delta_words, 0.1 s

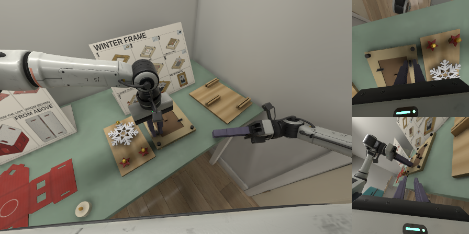R 151 433 259, -99 15 -1, 14 92 37, 26. L -76 454 280, 0 100 0, -87 0 -49, 18. Base. Head -4 52. Camera 1285, 0 79 62, 100 0 0

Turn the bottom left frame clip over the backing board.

R right 0 L down 1 tipaway 0 close 18 B500500500 E499500
